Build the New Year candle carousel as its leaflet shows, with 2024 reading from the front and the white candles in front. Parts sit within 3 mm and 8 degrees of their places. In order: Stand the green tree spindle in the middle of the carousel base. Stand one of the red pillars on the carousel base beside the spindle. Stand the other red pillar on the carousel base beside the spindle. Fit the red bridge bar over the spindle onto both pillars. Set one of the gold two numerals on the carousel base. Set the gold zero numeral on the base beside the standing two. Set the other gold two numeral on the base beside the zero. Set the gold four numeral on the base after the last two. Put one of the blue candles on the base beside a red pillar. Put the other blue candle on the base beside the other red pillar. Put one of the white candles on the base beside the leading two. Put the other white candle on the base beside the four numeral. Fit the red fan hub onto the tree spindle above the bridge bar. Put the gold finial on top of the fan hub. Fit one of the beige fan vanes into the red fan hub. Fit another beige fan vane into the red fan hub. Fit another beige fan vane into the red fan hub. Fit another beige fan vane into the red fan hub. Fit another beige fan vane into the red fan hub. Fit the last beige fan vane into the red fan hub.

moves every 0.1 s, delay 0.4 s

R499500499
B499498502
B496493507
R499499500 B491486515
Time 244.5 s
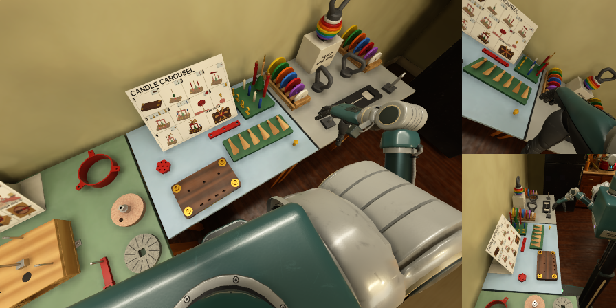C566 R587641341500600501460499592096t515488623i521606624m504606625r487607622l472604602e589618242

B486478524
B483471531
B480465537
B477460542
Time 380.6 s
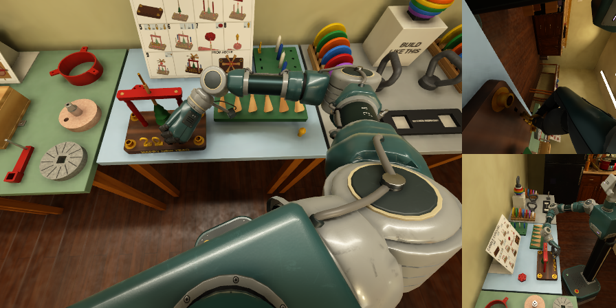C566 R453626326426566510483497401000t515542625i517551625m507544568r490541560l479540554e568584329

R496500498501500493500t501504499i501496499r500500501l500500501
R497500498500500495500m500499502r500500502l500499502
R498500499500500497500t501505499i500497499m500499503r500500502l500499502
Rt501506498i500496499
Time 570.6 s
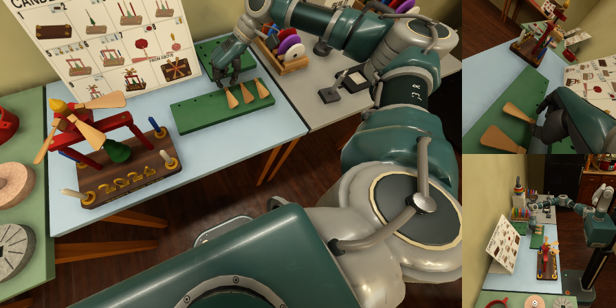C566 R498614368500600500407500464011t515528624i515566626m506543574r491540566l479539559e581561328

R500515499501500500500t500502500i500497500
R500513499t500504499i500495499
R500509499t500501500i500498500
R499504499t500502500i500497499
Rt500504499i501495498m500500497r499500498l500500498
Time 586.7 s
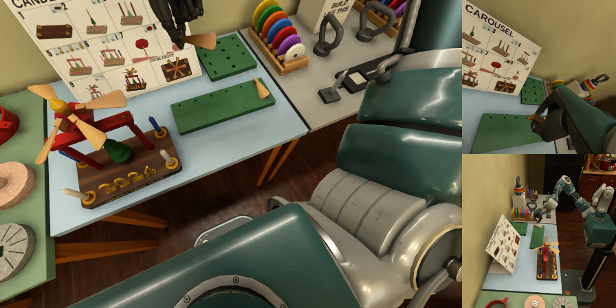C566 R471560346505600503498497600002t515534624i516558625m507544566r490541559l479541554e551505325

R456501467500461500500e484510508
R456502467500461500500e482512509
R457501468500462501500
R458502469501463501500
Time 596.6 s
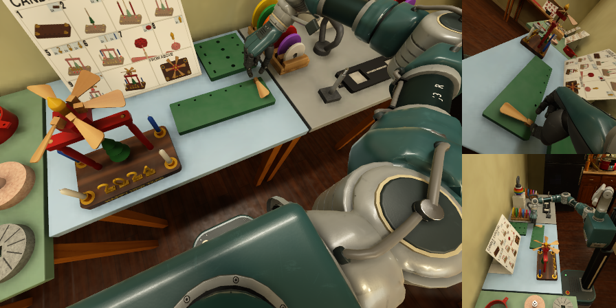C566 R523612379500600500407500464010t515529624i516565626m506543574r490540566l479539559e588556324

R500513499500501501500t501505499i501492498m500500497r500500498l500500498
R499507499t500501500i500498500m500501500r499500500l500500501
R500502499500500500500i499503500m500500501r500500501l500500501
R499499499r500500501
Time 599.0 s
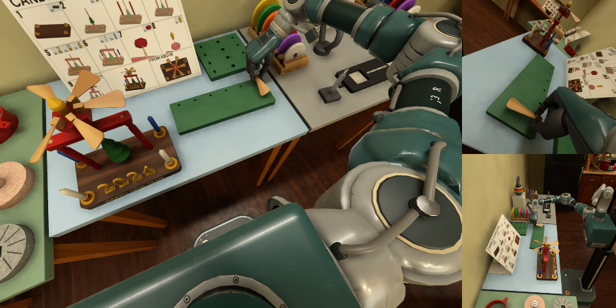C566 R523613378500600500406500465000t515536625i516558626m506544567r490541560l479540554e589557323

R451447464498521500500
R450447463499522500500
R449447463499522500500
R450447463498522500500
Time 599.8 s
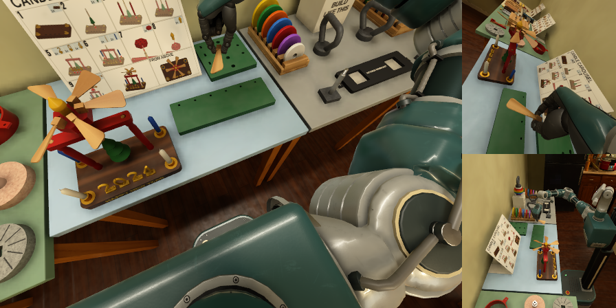C566 R487567352499600497402500519000t515536625i516558626m506544567r490541560l479540554e586541324

R450466463499522501500e454456502
R450480463498522501500e450459499
R450492463499523501500
R450499463499523501500
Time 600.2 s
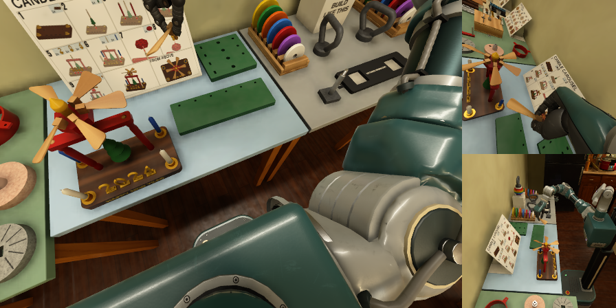C566 R468550339497600496410499544000t515536625i516558626m506544567r490541560l479540554e570524328

R450500463499522501500
R450500463499522502500e436470480
R450501463500522502500e435472474
R454509465500520501500e438481473
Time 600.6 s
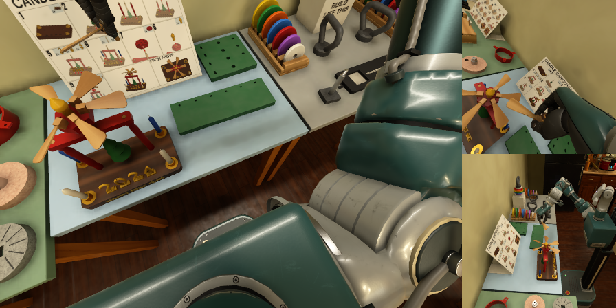C566 R445545323494600495431499573000t515536625i516558626m506544567r490541560l479540554e548507327

R461519470500517501500
R474532480500512501500
R486540489500506501500
R495536495500502501500
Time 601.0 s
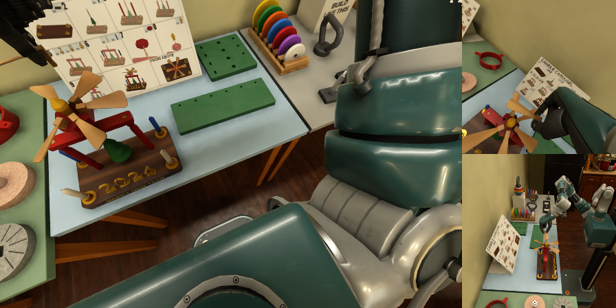C566 R425547309491600497455499589000t515536625i516558626m506544567r490541560l479540554e522496318

R500525498
R501512498500500500500
hold
hold
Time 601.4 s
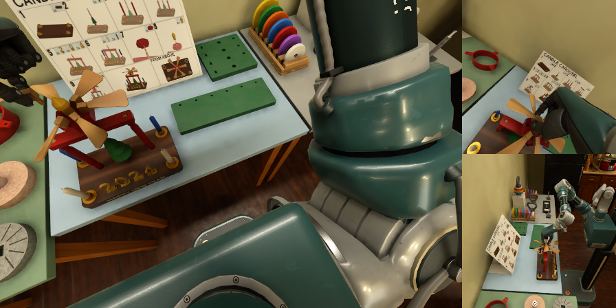C566 R420560305490599497463499593000t515536625i516558626m506544567r490541560l479540554e509499315

hold
hold
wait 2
R501500499
hold
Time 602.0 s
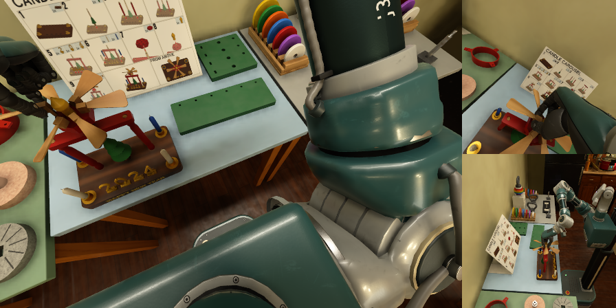C566 R420563305490599497463499593000t515536625i516558626m506544567r490541560l479540554e508500315

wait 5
R499502498502502502500e499496497
R499504498504503504500
R499505497
R500505498t502507498r499501499l500500499
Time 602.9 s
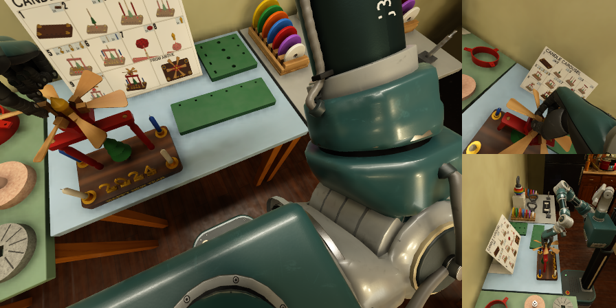C566 R420563305490599497463499593000t515536625i516558626m506544567r490541560l479540554e509500316

R500505499
R500505499
R500504498501500501500
hold
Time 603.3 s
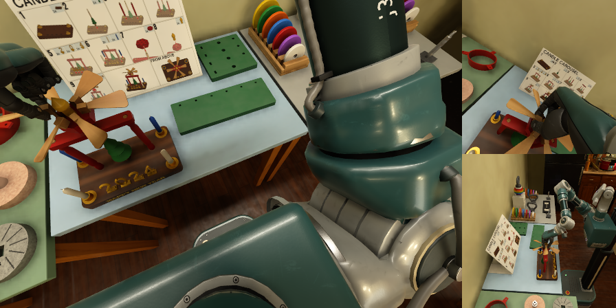C566 R420565305487599501466494594000t515536625i516558626m506544567r490541559l479541554e508499314

hold
hold
hold
R500502499
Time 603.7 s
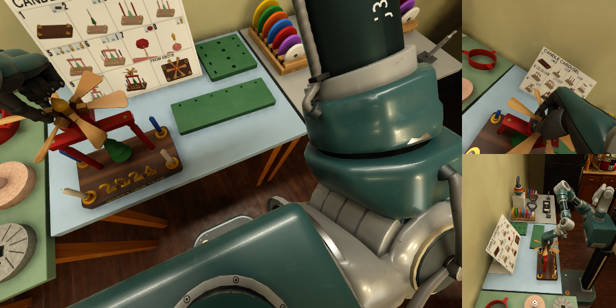C566 R420567304486599502466493594000t516536625i516558626m506544567r490541559l478541553e507499314

R500504499
R500505499
R500504498
R500503498500497500500
R500501499500495500500
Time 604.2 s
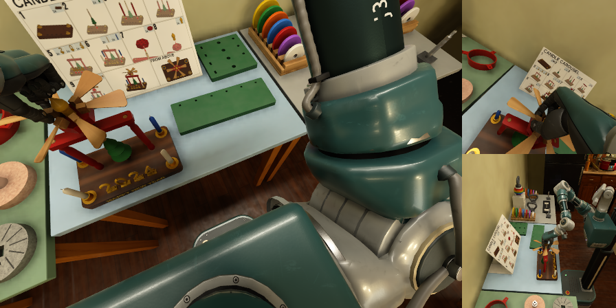C566 R419568304486599502466493594000t516536625i516558626m506544567r490541559l478541553e507500315

R500499499500493500500
R500499498500493500500
hold
hold
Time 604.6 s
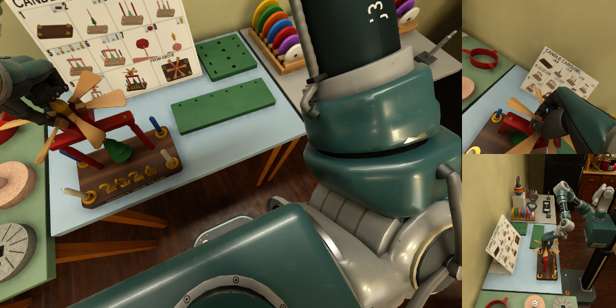C566 R420569304486599501461493592000t516536625i516558626m506544567r490542559l478541553e507501316

hold
hold
hold
hold
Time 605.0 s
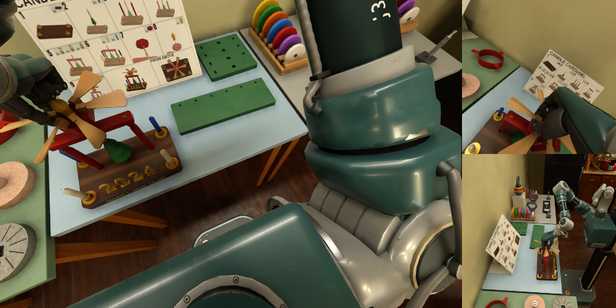C566 R420569304486599500457493590000t516536625i516558626m506544567r490542559l478541553e509501317

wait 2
R500500498500498500500
R500500498500497500500
R501500499500497500500
R500500499500497500500
hold
Rt500507498
R500499499
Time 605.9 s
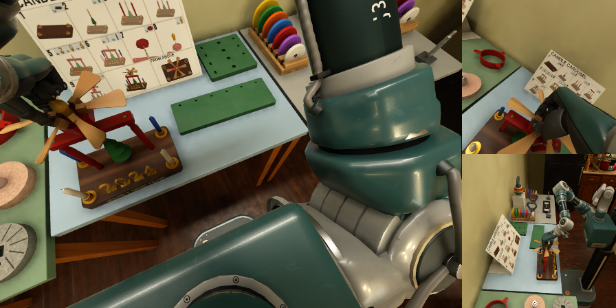C566 R420569304486599500454494589000t516536625i516558626m506544567r490542559l478541553e510502318

hold
hold
hold
hold
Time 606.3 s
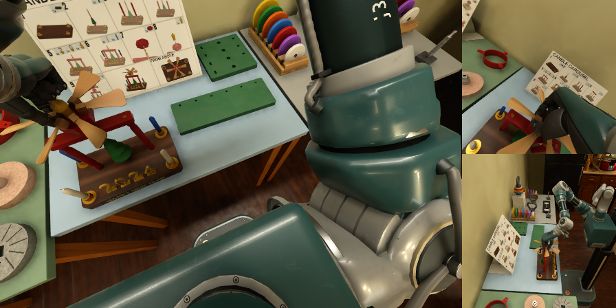C566 R420569304486599500452494588000t516536625i516558626m506544567r490542559l478541553e510502318

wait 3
R500500498500502500500
R500500498500503500500
R500500499500504500500
R500500499500504500500
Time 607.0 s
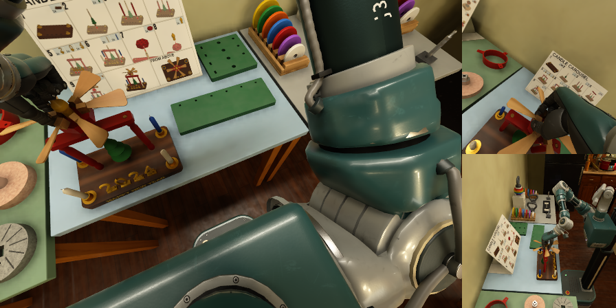C566 R420569304486599500452494588000t515536625i516558626m506544567r490542559l478541553e510502318

hold
hold
hold
hold
